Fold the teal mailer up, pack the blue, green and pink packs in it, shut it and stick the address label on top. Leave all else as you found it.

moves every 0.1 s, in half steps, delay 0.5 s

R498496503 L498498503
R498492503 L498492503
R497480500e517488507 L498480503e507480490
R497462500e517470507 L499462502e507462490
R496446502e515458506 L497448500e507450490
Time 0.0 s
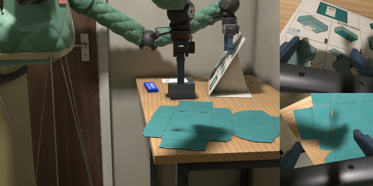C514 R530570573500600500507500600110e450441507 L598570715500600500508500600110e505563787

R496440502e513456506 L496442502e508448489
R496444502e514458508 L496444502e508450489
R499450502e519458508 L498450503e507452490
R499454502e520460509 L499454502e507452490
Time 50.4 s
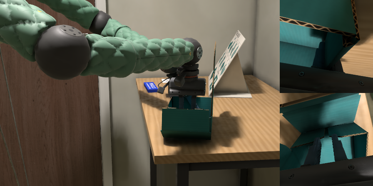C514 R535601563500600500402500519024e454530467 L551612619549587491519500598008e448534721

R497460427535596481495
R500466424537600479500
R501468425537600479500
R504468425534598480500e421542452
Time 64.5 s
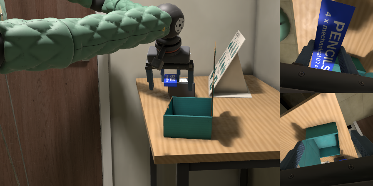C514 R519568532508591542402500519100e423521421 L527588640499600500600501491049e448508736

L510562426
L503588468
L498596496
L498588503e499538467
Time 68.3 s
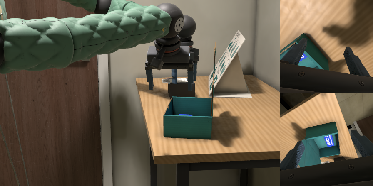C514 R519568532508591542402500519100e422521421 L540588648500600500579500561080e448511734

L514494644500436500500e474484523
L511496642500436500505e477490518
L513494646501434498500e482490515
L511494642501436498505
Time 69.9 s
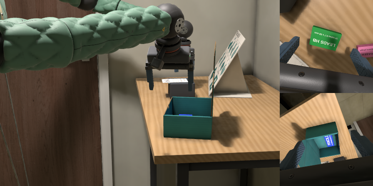C514 R519568532508591542402500519100e422521421 L550601742500600499447500585110e428506751

L501496496
L499496494
hold
hold
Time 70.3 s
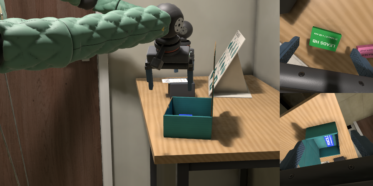C514 R519568532508591542402500519100e422521421 L549601742500600500447500585110e428505751

hold
L497532498500504500500
L496568499500508500500
L495584497500508500500
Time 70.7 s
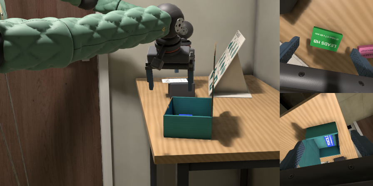C514 R519568532508591542402500519100e422521421 L550601741500600500447500585110e429505751

L498562499501504498469
L497532498
hold
L496494499
hold
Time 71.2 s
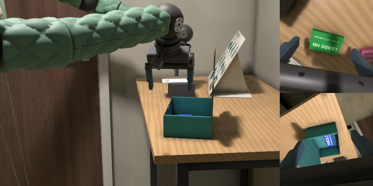C514 R519568532508591542402500519100e422521421 L550608741500600500450500587110e430508749

L498496499
L500496497500500500497
hold
hold
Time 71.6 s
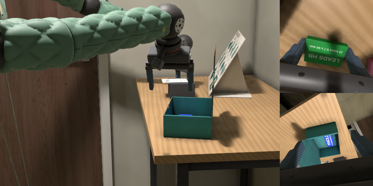C514 R519568532508591542402500519100e422521421 L549617741500600500451500587081e431512747

hold
hold
hold
hold
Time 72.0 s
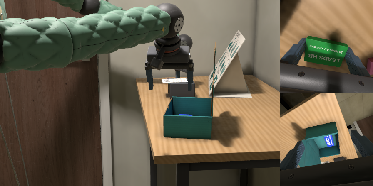C514 R519568532508591542402500519100e422521421 L549617741500600500451500587081e431513747

L497494500
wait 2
L497496498
hold
L497490498
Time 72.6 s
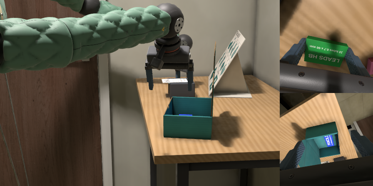C514 R519568532508591542402500519100e422521421 L549617741500600500451500587080e431513747

L498458499
L498418499
L498382496e499458516
L495370487500502500500e500452517
L496390443500508500500
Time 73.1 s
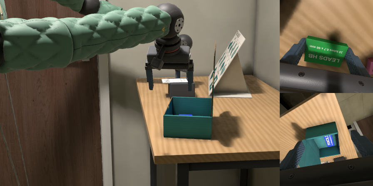C514 R519568532508591542402500519100e422521421 L549617741500600500451500587080e431512747

L495430396500512500500
L495468364500516500500
L496488356500518500500
L495496357499518502500
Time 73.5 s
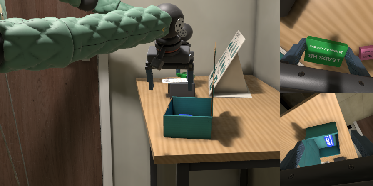C514 R519568532508591542402500519100e422521421 L549600741500600500451500587080e428506751

L495496357499518502500e550528460
L495494357500518500500e553526456
L493494353500518500500e557530450
L492496355500518500500
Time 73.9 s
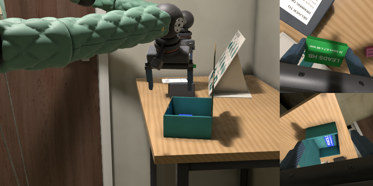C514 R519568532508590542402500519100e422521421 L549588720501600500460500591080e428501753

L493496356500518500500
L495496357500518500500
L495496354500518500500e564534430
L493496353500518500500e566532424
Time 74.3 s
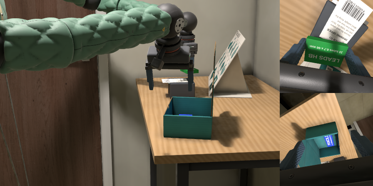C514 R519568532508591542402500519100e422521421 L548588687500600500473500596080e437506745

L494494352498518499500e567530418
L495494357498518499500e565532414
L494496352499520502500e567532405
L493496356500518500500e564530401
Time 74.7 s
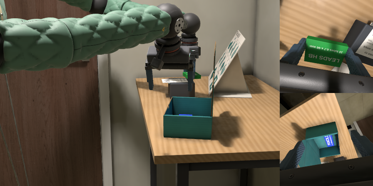C514 R519568532508591542402500519100e422521421 L547587661500600501484500599080e445511738

L495496354500518500500e564526396
L493496356500518500500e561526392
L494498359500518500500e555524390
L492512365498516499500e549526388
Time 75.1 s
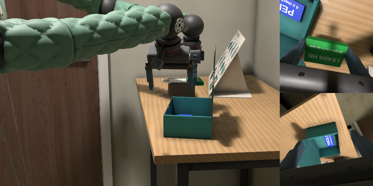C514 R519568532508591542402500519100e422521421 L546587632500600500497500600080e456516724

L494534386498514499500
L496564429498510499500
L498588472
L498596499
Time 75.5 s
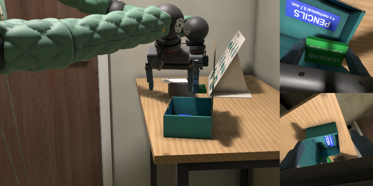C514 R519568532508590542402500519100e423521421 L546587602500600500510500599080e468521706

L497588505e494536467
L498564503
L499548502
L499524502
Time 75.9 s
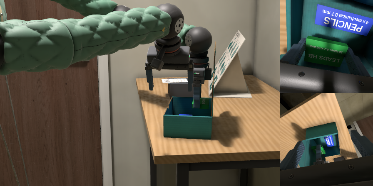C514 R519568532508590542402500518100e423521421 L545597582500600500519500598080e474527688

L499506502
hold
hold
hold
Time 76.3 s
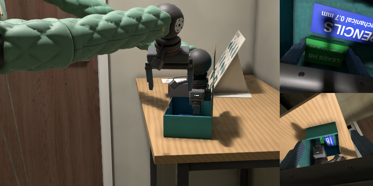C514 R519568532508590542402500519100e422521421 L545615582500600499519501598080e472535683

hold
L499496504
L499498504
hold
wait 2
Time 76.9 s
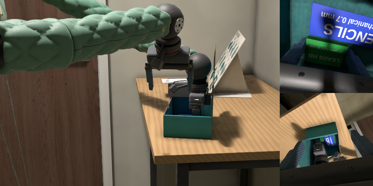C514 R519568532508590542402500519100e422521421 L545616582500600499519501598080e471535683

L499496502502500501509
hold
hold
hold
L496476502
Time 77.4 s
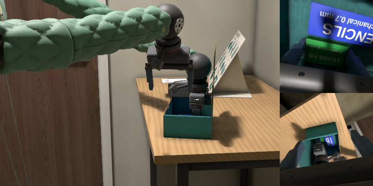C514 R519568532508590542402500519100e422521421 L545616582500600499519501598080e471535683

L496440502
L497402508
L497378518500498500500e517454521
L496384548500492500500e506452543
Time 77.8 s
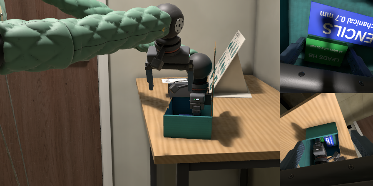C514 R519568532508590542402500519100e422521421 L545616582500600500519500598089e472535683

L493420593500484500500e485464570
L490460630500478500500e464478590
L491484645500476500500e455484593
L491494645500476500500e452484586
